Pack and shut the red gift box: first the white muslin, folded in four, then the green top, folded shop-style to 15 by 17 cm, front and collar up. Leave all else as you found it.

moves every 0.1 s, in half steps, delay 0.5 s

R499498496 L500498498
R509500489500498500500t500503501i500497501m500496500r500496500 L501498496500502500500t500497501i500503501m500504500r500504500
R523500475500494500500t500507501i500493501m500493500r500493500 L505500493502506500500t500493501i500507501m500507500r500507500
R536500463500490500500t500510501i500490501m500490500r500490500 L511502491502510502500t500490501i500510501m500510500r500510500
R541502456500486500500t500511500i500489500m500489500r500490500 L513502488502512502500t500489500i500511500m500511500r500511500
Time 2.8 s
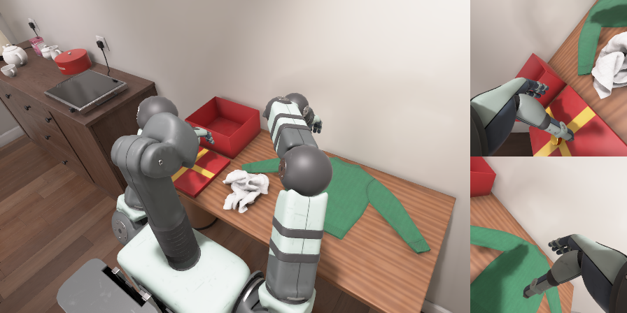C543 R537658430500600500559501581081t513490603i518589604m503590605r489590602e520600339 L452684457500600499440499420081t513510603i518411604m503411605r489410602e447596386

R546504450500484500500t500511500i500490500m500489500r500489500 L515502488502514502500t500489500i500510500m500511500r500511500
R547506446500484500500t500511500i500490500m500489500r500489500 L514502486502514502500t500489500i500510500m500511500r500511500
R551508441500482500500t500503500i500494500 L514502486502516502500t500497500i500506500r500507500
R556510436500480500500t500510500i500496500m500498500r500495500 L516502486504518499500t500490500i500504500m500502500r500505500
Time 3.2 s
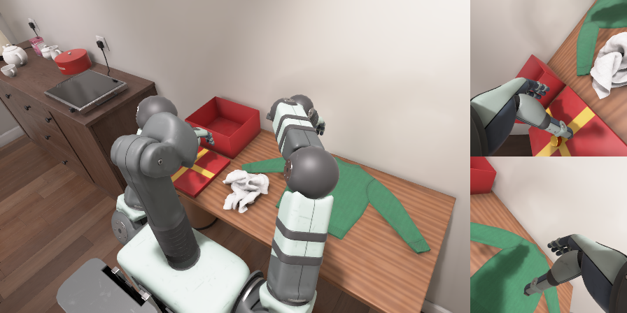C543 R540658427500600499557501582078t513494604i518584606m503585605r490585602e523599337 L452684456500600500438500422077t513506604i518416606m503415605r490415602e447596386

R558514432500480500500t500501500i500499500m500499500r500499500 L518504486504518499500t500499500i500501500m500501500r500501500
R559516428500480502500t500504500i500497500m500496500r500497500 L518506484502520502500t500496500i500503500m500504500r500504500
R559518426500478502500t500505500i500496500m500497500 L518506484502522504500t500495500i500504500m500503500r500503500
R559520424500476500500t501518497i500489499m500494499 L520504483504522501500t501482497i500511499m500506499
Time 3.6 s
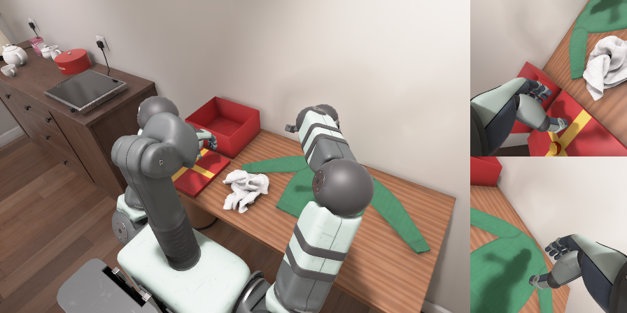C543 R551659416500600499547500588051t513507605i518571606m503571605r490571602e532597326 L455685454498600502430500429051t513493605i518429606m503429605r490429602e447596386

R559524424500476500500t500501500i500498500m500498500 L520504483504520501500t500499500i500502500m500502500
R559524422500476500500i500501500e542534436 L518506484502522502500i500499500
R555524422500476500500 L518506484502522502500
R553528425500476500500 L518504486504522501500
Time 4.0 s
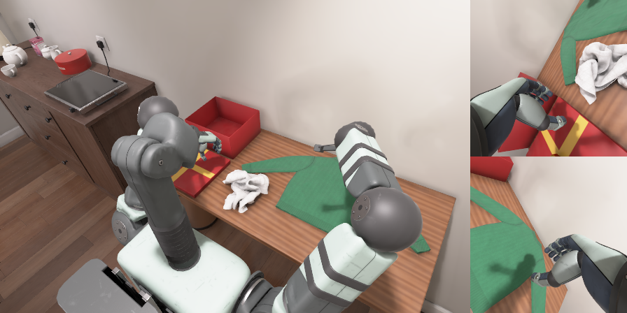C543 R564662401499600500532500595044t513511605i518568606m503568605r490568602e544599311 L459686451498600504420501440044t513489605i518432606m503432605r490432602e447596386

R549530427500478498500 L518504486504522501500
R547534427500478498500 L518506486502520502500
R542536430500478500500 L516506486502518502500
R540540430498480500500 L514506486504520499500
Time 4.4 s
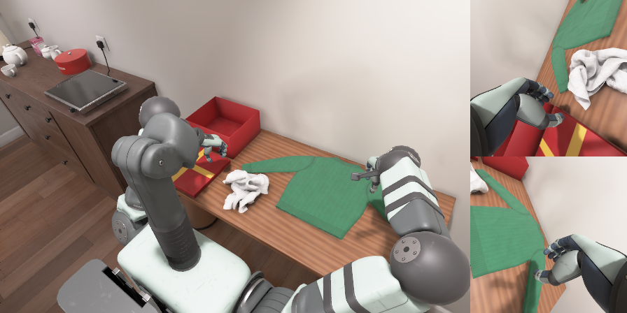C543 R577667385499600500515500599037t513516604i518564605m503565605r490566602e553604295 L464687448497600507411501454036t513484604i518436605m503435605r490434602e448596387

R534540435498482500500 L515504488504518499500
R529538442500482500500 L513504488502516502500
R527536446500484498500 L511504489502514502500
R524534451500486498500 L511502491502514500500
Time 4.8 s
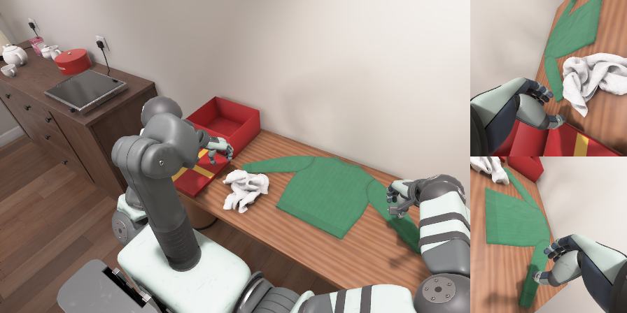C543 R589675369500600501497499600039t513513605i518565605m503565605r490566602e558611283 L468689445497599510405500469039t513487605i518435605m503435605r490434602e449597387

R519530457500488500500 L509502493502512500500
R513526462500488500500 L505502493500510500500
R509516473 L503502496500508500500
R503506490 L500500498
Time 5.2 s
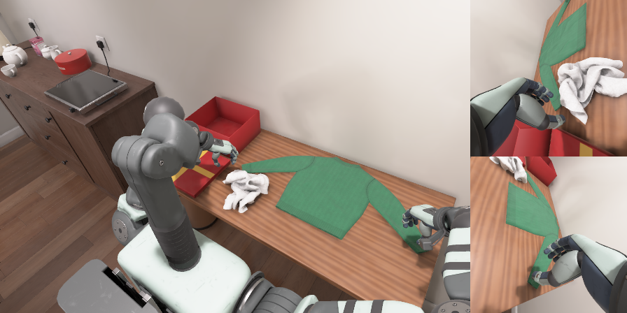C543 R597684355499600500483500599039t513513605i518565605m503565605r490566602e561617277 L472690442498599513402500482039t513487605i518435605m503435605r490434602e450598388

R498500498
hold
hold
hold
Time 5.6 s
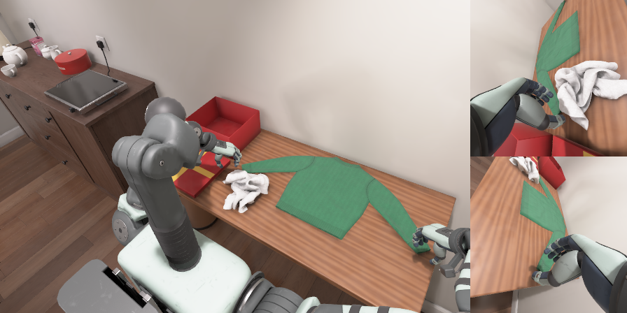C543 R601690346500600500474499597039t513513605i518565605m503565605r490566602e562620274 L474690441499599513400500490039t513487605i518435605m503435605r490434602e450598388

hold
R496496499 L496498499
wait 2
L496500501
R496498501
B501500500
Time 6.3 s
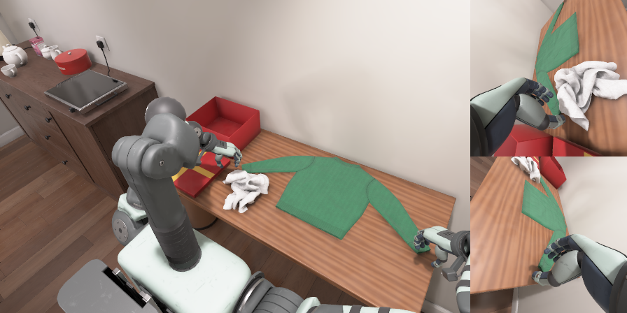C543 R602691346500600500474500597039t513513605i518565605m503565605r490566602e562621274 L475690441499599514400500491039t513487605i518435605m503435605r490434602e450598388

B509500500
B522501500
B534502500
B541502500
R501500504498498500500 B543502500
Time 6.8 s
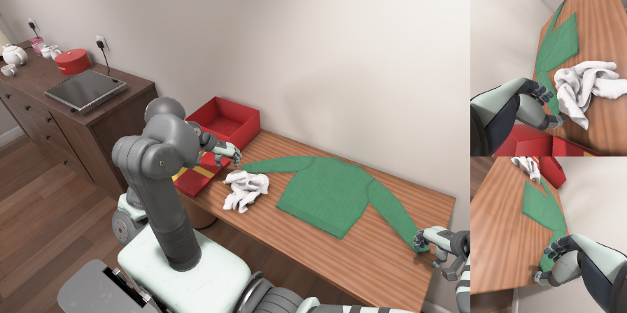C543 R601691346500600500474500597039t513513605i518565605m503565605r490566602e562621274 L474690441499599514400500491039t513487605i518435605m503435605r490434602e450598388

B537502500
B527502500
B512501500
hold
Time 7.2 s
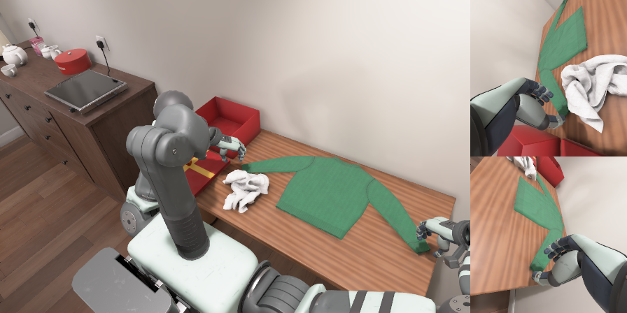C543 R606690352500600501474499597039t513513605i518565605m503565605r490566602e567621281 L479690447499599514400500491039t513487605i518435605m503435605r490434602e455598396

hold
hold
hold
hold
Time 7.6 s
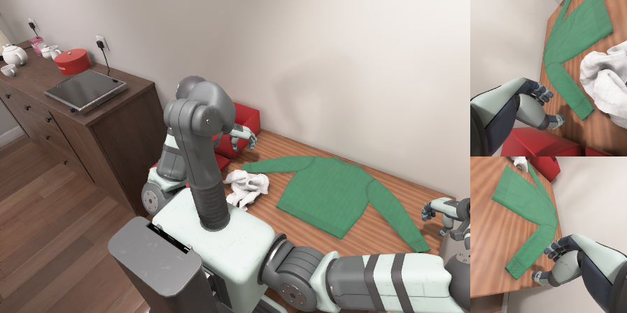C543 R616691367499600499473501596039t513513605i518565605m503565605r490566602e575620295 L489691462499599513400500491039t513487605i518435605m503435605r490434602e464598409

hold
hold
hold
hold
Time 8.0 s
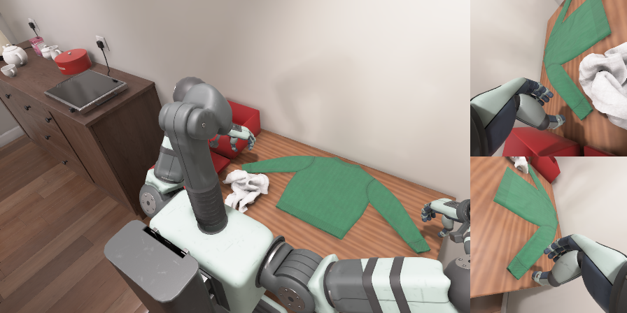C543 R615690366500600500473500596039t513513605i518565605m503565605r490566602e576620295 L488690461499599514400500491039t513487605i518435605m503435605r490434602e464598409

R498508500t500501500i500499500m500499500r500499500 L498510500498500500500t500499500i500501500m500501500r500501500
R496520501i500498500r500495500 L498522500496502499500t500496500i500504500m500504500r500505500
R494528501502500500500t500509499i500495500m500498500 L496530501496504499500t500492499m500502500
R494534499t500502500i500499500r500499500 L496534499494504497500t500499500i500501500r500501500
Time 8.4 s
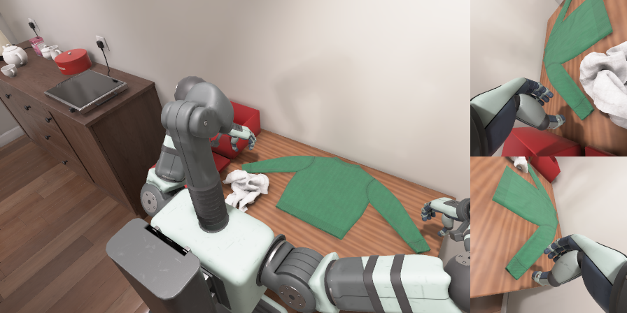C543 R615690366500600500473500596039t513513605i518565605m503565605r490566602e576620295 L488690461499599514400500491039t513487605i518435605m503435605r490434602e464598409

R494538499502500500500t500502500i500499500r500499500 L496538499494502497500t500497500i500502500m500501500r500501500
R494540501t501511498i500493499m500495499r500499500 L496542499494504499500t500501500i500501500
R496542499502500500500t500501500i500499500m500499500 L498544498494504499500
R496542499t500499500m500499500 L498544500492504497500m500501500
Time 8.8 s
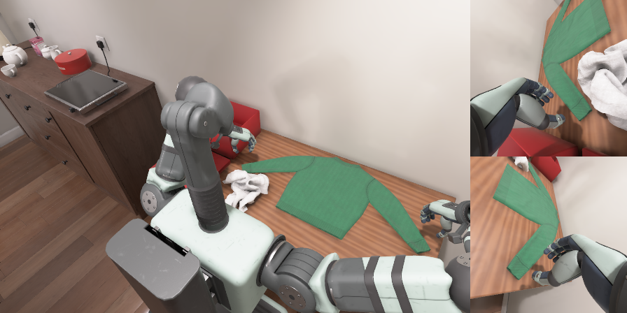C543 R615694366500600500473500596038t513514605i518564605m503564605r490564602e576621295 L488694461500599512400501492035t513485605i518437605m504437605r490436602e464599411

R494540499502500502500 L496542499492504497500
R494536501i500501500 L496538499494504497500
R496530501t500498500 L496530499496502499500
R496522499 L498522498496502499500
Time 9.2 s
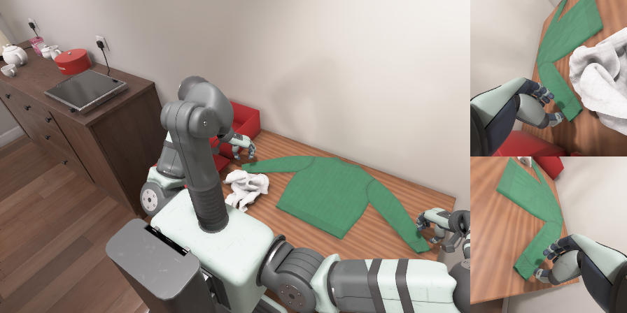C543 R614701366500600501474499596030t513519604i518561605m503562605r490562602e579625295 L488701461501600507400501495031t513482604i518439605m504438605r490438602e463603419

R496510499502500500500 L498512498
hold
hold
L498500500
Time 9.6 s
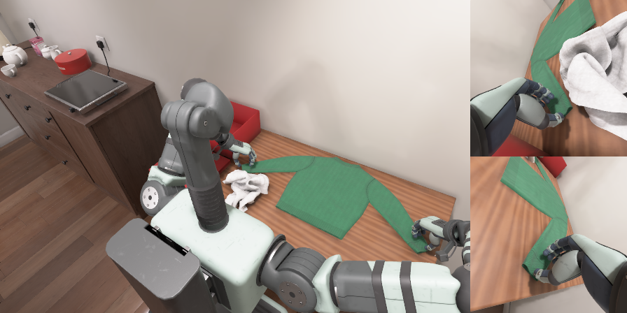C543 R614711366499600503474497596030t513518604i518561605m503561605r490561602e581629295 L488712461503600501400503498031t513482604i518439605m504439605r490438602e463609428

R498500500
L498502500
R498500498
R498500498 L498502498
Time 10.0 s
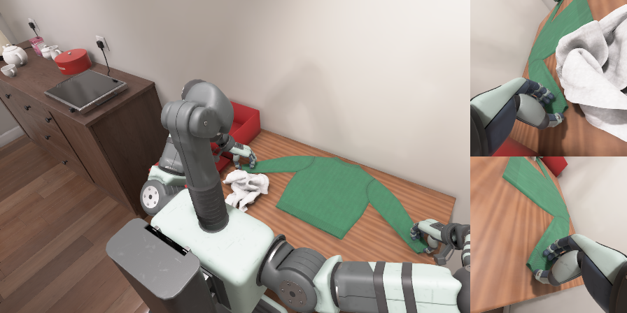C543 R614714366499600503474496596031t513517604i518561605m503561605r490561602e582631295 L488714460503600500400503498031t513483604i518439605m504439605r490438602e462612431

R498502498 L498502498
R498502500
L498502500
R498500498
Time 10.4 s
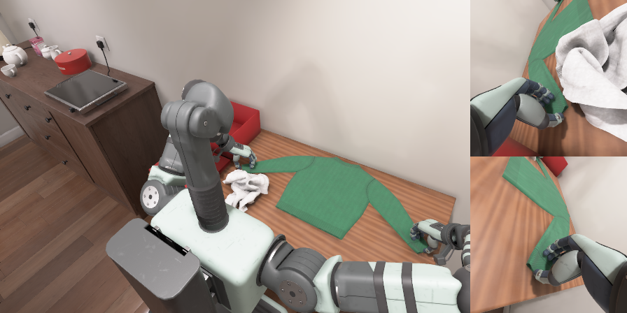C543 R614714367499600503474496596031t513517604i518561605m503561605r490561602e582631295 L488714461503600500400503498031t513483604i518439605m504439605r490438602e462612431

R496502499 L498502500
hold
L498502498
R498502498t500500501
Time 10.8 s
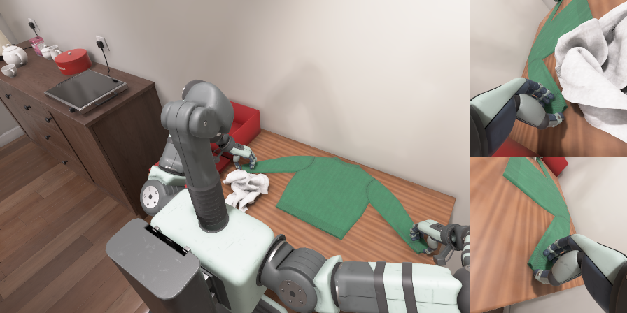C543 R614715367499600503474496596031t513517604i518561605m503561605r490561602e582632296 L488715460503600500400503498031t513483604i518439605m504439605r490438602e463612431

hold
L498500500
hold
hold
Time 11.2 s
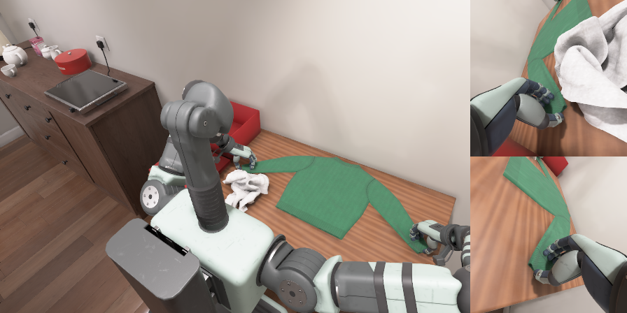C543 R614715367499600503474496596031t512517604i518561605m503561605r490561602e582632296 L488715461503600500400503498031t513483604i518439605m504439605r490438602e463613432

hold
L498500500
Rt501500500 L498502500
hold
L498502498
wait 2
Rt501499499
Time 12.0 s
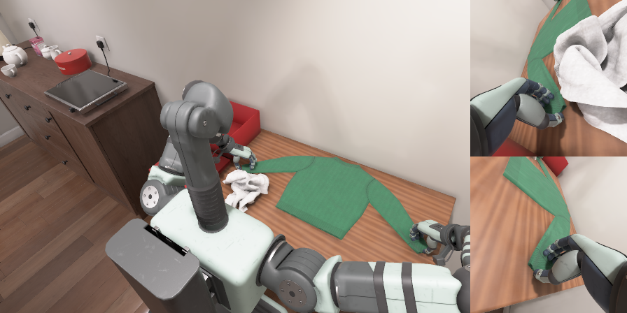C543 R614715366499600503474497596031t512518605i518561605m503561605r490561602e582632296 L488716461504600500400504498031t513483604i518439605m504439605r490438602e463613432

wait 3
Rr500499500 Lt500500501
Rt500504500i500497500m500499500r500496500
Rt501510499i500494499m500497499r500495500 Lt500499500i500502500m500502500r500502500
R496500502t502519495i500489497m500494498 L500504500t500495500i500505500m500505500r500505500
R497500504t503527490i499484495m500491497r500496500 L502502500t500494500i500505500r500505500
R497500504t502523491i499486496m500492498r500496500 L504502499i500505500m500505500r500505500
R497500504i500490497m500493499r500496500 L504502499t500494500i500505500m500505500r500505500
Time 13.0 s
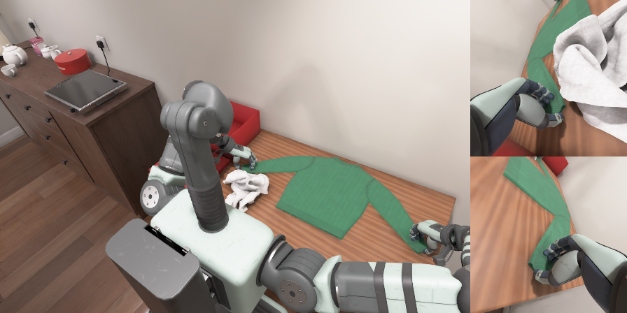C543 R614715366499600503473496596031t513517604i518561605m503561605r490561602e582632296 L488716461504600500400504498031t512482605i518439605m504439605r490438602e463613432

R497498504i500489497m500495500r500496500 L504502499t500494499i500505500m500505500r500505500
R497500504t501512495i500487496m500495500r500496500 L504500499t500493500i500506500m500505500r500505500
R497500504t501513494m500495499r500496500 L502500500i500506500m500505500r500505500
R497500504t501515493i499486495m500495499r500496500 L502502500t500495500i500506500m500505500r500505500
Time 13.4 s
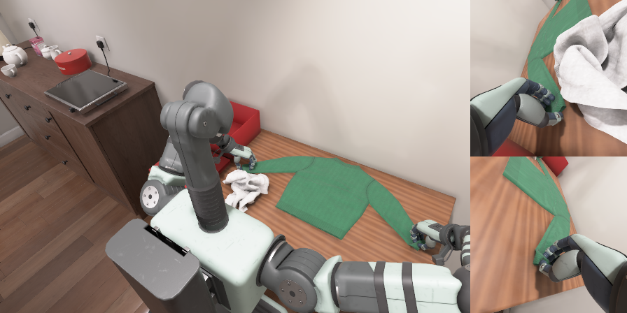C543 R614716367499600503474496596002t515537599i517550602m503554603r490556602e583632296 L488716461503600500400503498024t512480605i518443605m504443605r490443602e463613432

R495500505i499485495m500495499r500496500 L504502501t500494500i500506500m500505500r500505500
R497500504t502516492i499484494 Lt500494500i500506500m500505500r500505500
R497502504t502517492i500483494m501495499r500497500 L502502500t500494500i500506499m500505500r500505500
R497502504t502518491i500483493m501495498 L502502500t500492499i500507498m500505500r500506500
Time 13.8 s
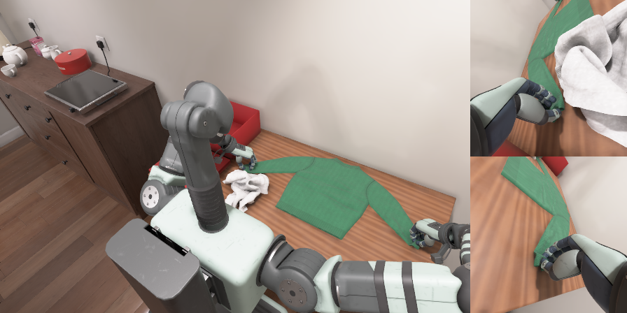C543 R613716368499600504474496596000t514538599i518550604m503549603r490551602e583632297 L490716460503600500400503498012t512473605i517449606m504449605r490449602e464613431

R496500502m501494498r500498500 L502502500t500491499m500506500r500506500
Rt501519490i498482492r500498500 Lt500494499i500506498m500506499
L498502500t501487496i499506498m500503498
Rt501519490m500494497 Lt503473490i498513494m501507496
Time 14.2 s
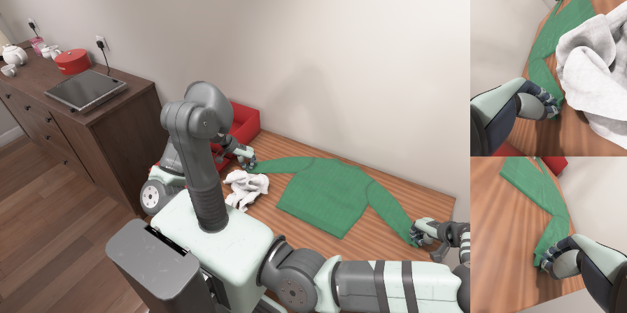C543 R613715369499600504474496596000t514538600i516549605m503547603r490546602e583632297 L491716461504600500400504498002t512469606i518455606m504454606r490455602e464613431

Rt501519490i492486494m500493497r500498500 Lt504463483i497519491m501510494
Lt505461481i497521490m501512494
Ri494485494
Ri500481492 L498502500
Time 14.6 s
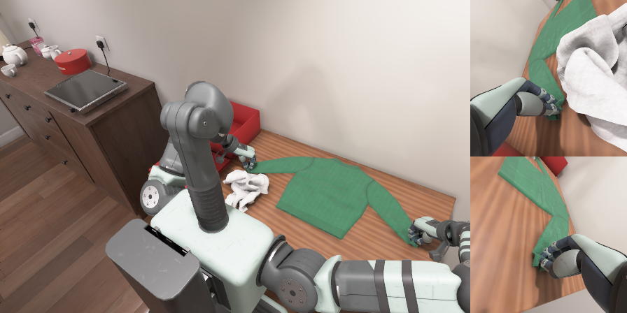C543 R613715370499600504474496596000t516539601i522548605m504546604r490544602e583632298 L491715460504600500400504498000t512469606i518457606m503458606r490461603e464613431

hold
Rt504519490m501491496
Rr500499500
hold
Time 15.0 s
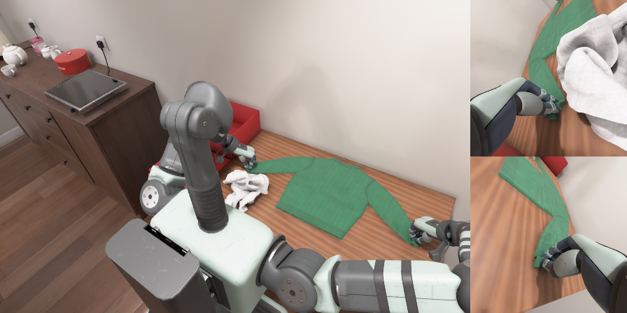C543 R613715370499600504474496596000t512540600i515549605m503547605r490542603e583632298 L491715461504600500400504498000t512466606i518457606m503457606r490461603e464613431

hold
Ri498480491 L502494500
L508484497500502502500
L512478496
Rt503520489 L512476496500502502500
L513474494500504502500
L515472494500504502500
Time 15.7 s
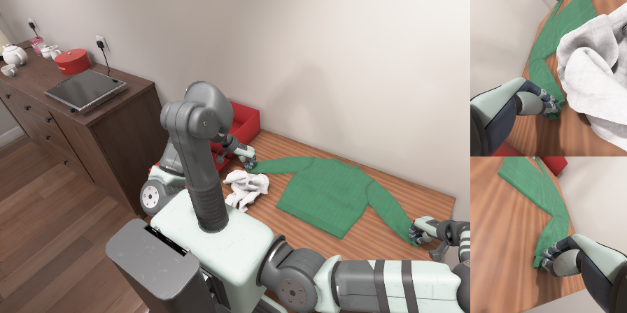C543 R613715370499600504474496596000t513540601i518549606m504547605r490541603e583632298 L491715461504600500400504498000t512466606i518457606m503458606r490461602e464613431

L515472494500504502500
L517472492500502502500
L519470490500502502500
L521470487
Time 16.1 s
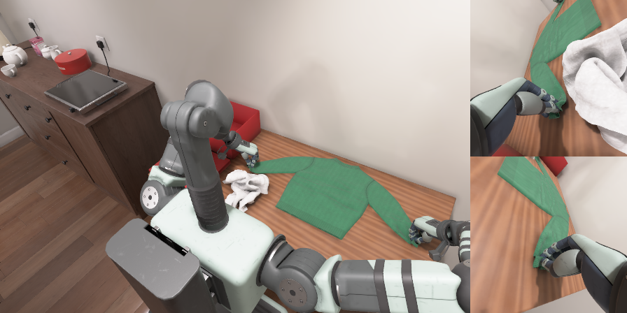C543 R613715370499600504474496596000t514540601i519548606m504546605r490541603e583632298 L494711460502600500400502500000t512466606i519457606m503458606r490461602e466611427

L523470487
L522468485
L524466483
L528466480e498484470
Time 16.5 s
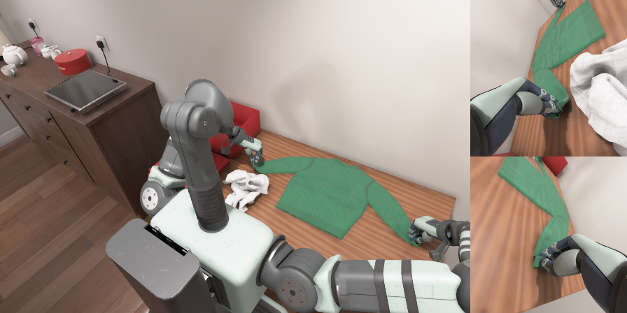C543 R613715370499600504474496596000t514540601i519548606m504546605r490541603e583632298 L498705458500600500400500502000t512466606i519457606m503458606r490461602e467607422

L530464480e491480473
L530464480e492482473
L531466478e500488472
L533470476e497488474
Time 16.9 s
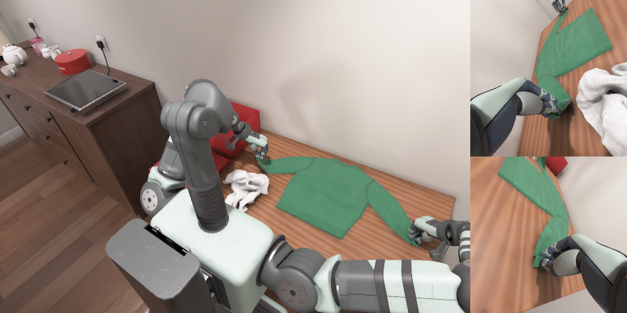C543 R613715370499600504474496596000t514540601i519548606m504546605r490541603e583632298 L503698455500600500400500503000t512466606i519456606m503458606r490461602e468604416

L535470473e489486477
L533470474e491488477
L535470471e490488481
L537472471e488488483
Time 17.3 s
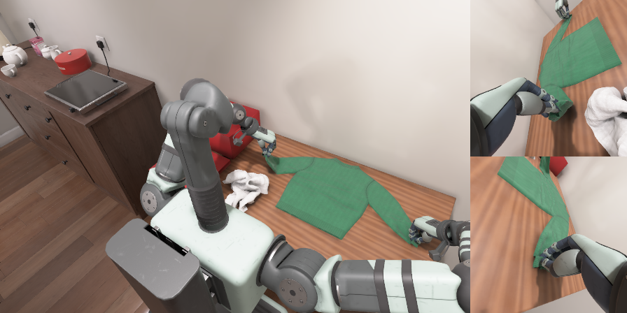C543 R613715370499600504474496596000t514540601i519548606m504546605r490541603e583632298 L510690451500600500400500503000t512466606i519456606m503458606r490461602e467600409

L538472469e486490488
L540472469e490492487
L542474466e491494493
L542478466e495496495
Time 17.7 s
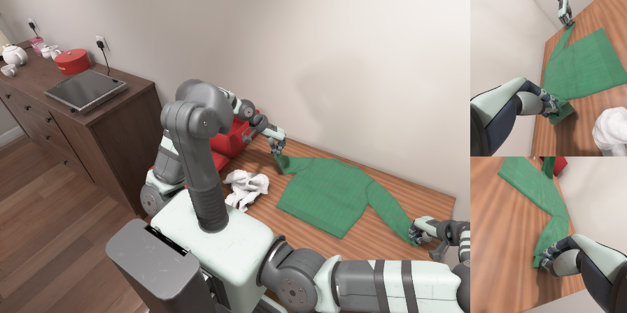C543 R613715370499600504474496596000t514540601i519548606m504546605r490541603e583632298 L518684445500600500400500503000t512466606i519456606m503458606r490461602e466597403

L540484467e499500496
L540490467e504502499
L540498467e507504505
L540504469500502500500e511506511
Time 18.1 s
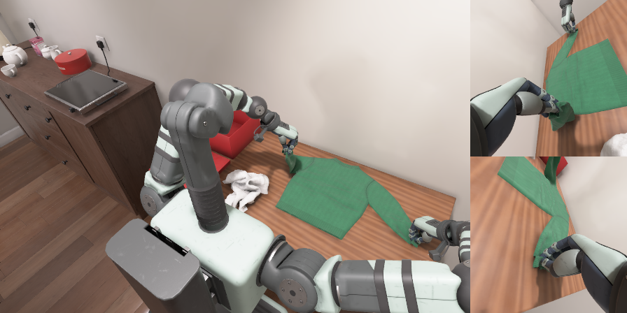C543 R613715370499600504474496596000t514540601i519548606m504546605r490541603e583632298 L528678439500600500400500503000t512466606i519456606m503458606r490461602e463594400

Rr500499500 L538512467500504500500e516510514
L538520467500504498500e518514514
L536524467500504498500e520516516
L534524469e522516515
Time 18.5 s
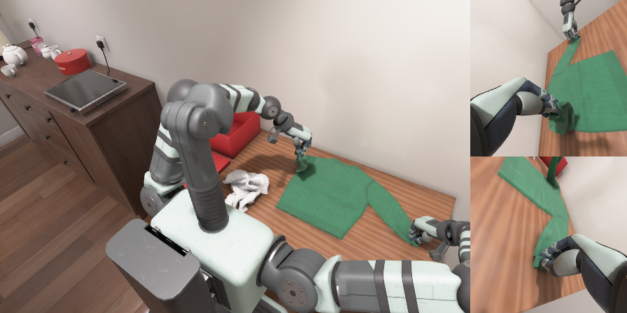C543 R613715370499600504474496596000t514540601i519548606m504546605r490541603e583632298 L537675431500600500400500503000t512466606i519456606m503458606r490461602e462594398

L532526470502504500500e524518517
L530528470e524520517
L529524472500502498500e524520517
L527522472500502500500e524522515
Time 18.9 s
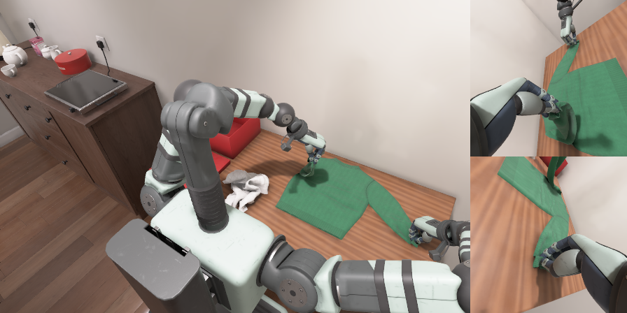C543 R613715370499600504474496596000t514540601i519548606m504546605r490540603e583632298 L546679424500600500400500505000t512466606i519456606m503458606r490461602e465596401

L527524474500502500500e527522509
L525524477e527522509
L523524477500502498500e524522513
L522524479e525524509
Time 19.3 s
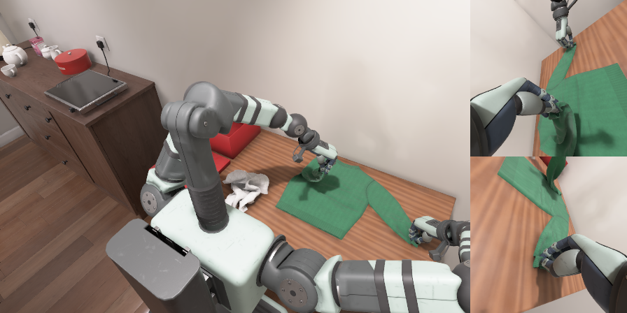C543 R613715370499600504474496596000t514540601i519548606m504546605r490540603e583632298 L554684418500600501400500508000t512465606i519456606m503458606r490461602e470599404

L520522481500502500500e523524507
L518522482e522524511
L516522482500502500500e521524509
L516520484e521524507
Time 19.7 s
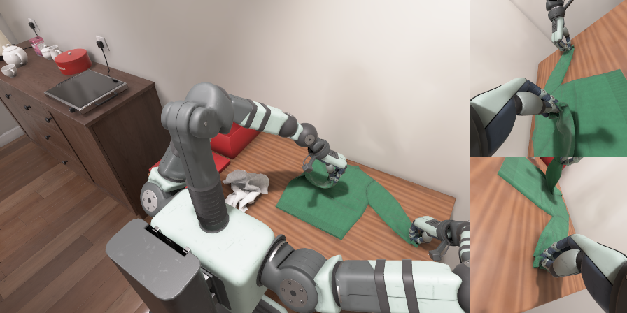C543 R613715370499600504474496596000t514540601i519548606m504546605r490540603e583632298 L560690412500600500400500509000t512465606i519456606m503458606r490461602e475603406

L514520484e519522508
L512518484e517522508
L510516487500502500500e515520506
L509514489e515518504
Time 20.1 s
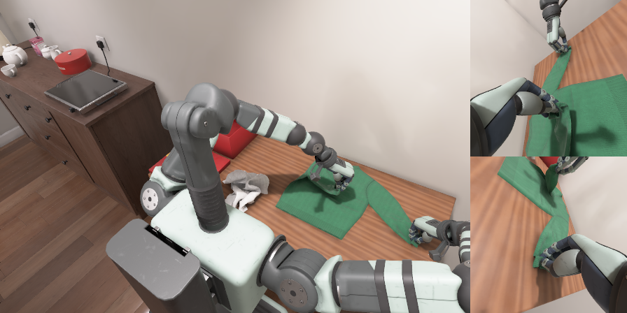C543 R613715370499600504474496596000t514540601i519548606m504546605r490540603e583632298 L565695408500600500401500510000t512465606i519456606m503458606r490461602e479608408

Le508512503
L500502498
hold
hold
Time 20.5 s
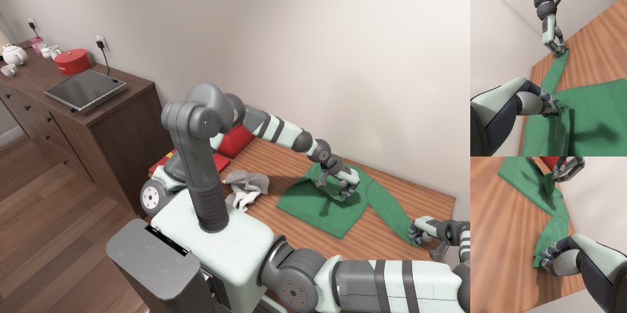C543 R613715370499600504474496596000t514540601i519548606m504546605r490540603e583632298 L568700405500600500401500511000t512465606i519456606m503458606r490461602e483613410

hold
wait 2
Le500508512
Le496518535
Le496528547
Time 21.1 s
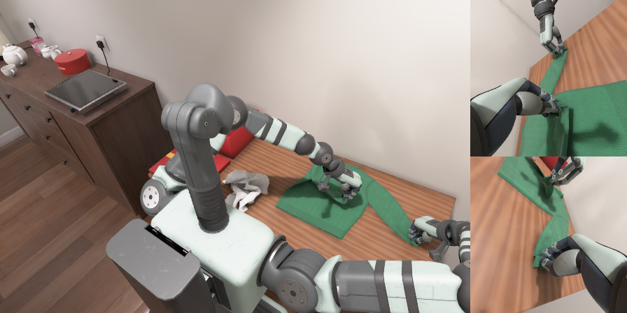C543 R613715370499600504474496596000t514540601i519548606m504546605r490540603e583632298 L570701404500600500401500512000t512465606i519456606m503458606r490461602e485615411

Le496534549
Le498540547
Le499544542
Le501546538
L500500498e505540526
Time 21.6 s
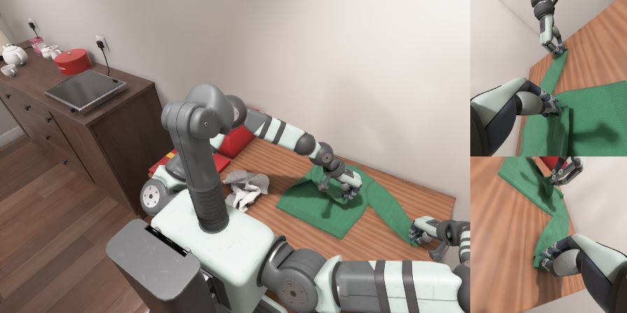C543 R613715370499600504474496596000t514540601i519548606m504546605r490540603e583632298 L570701404500600500401500512000t512465606i519456606m503458606r490461602e484616414

L506502497e509526507
L511504493500502500500
L517506488
L521508489
